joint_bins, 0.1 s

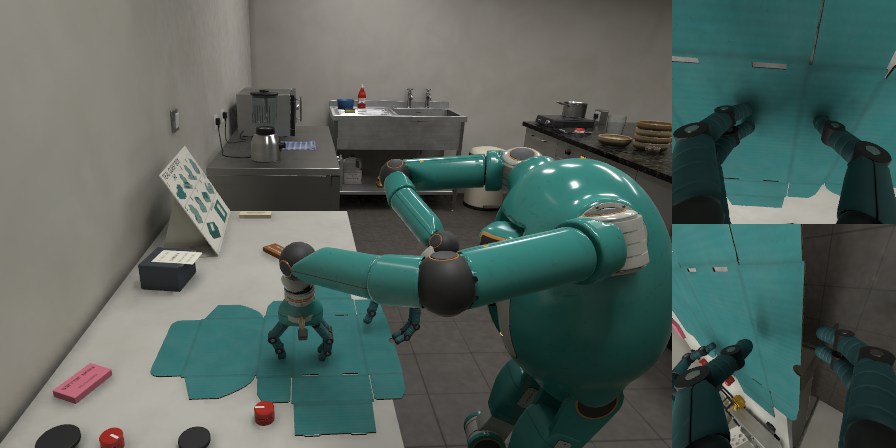R joints 91 32 -94 125 -145 78 115, 385 37 13, 55 23 -80, -81 -8 -58, 70, tips 0 -44 145, 12 43 146, -12 43 146. L joints 86 47 -79 70 -82 73 47, 565 156 20, 0 -17 -99, 99 12 -2, 66, tips 0 42 145, 12 -42 146, -12 -41 146. Torso joints 477. Base. Camera 469 1003 636, 3 -93 -36, -100 -4 2

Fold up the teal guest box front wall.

128 128 128 128 128 128 128 142 128 128 128 128 128 128 128 128 128 128 128 128 128 128 128 128 133 128 128 128 128 129 128 128 128 128 128 128 128 128
